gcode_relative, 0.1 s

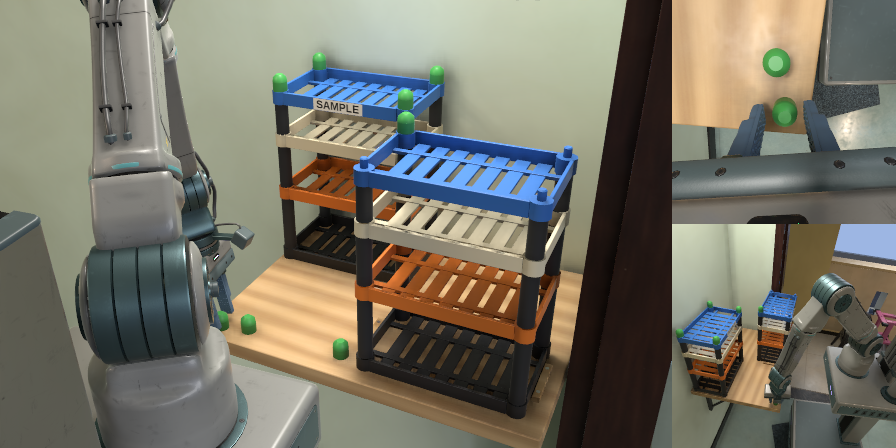R 393 155 784, 1 -17 -98, -100 -7 1, 37. Base. Camera -438 -396 1473, 81 33 -47, 37 -93 -3

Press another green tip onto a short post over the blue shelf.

G91 G1 X0.2 Y-0.7 Z-1.5
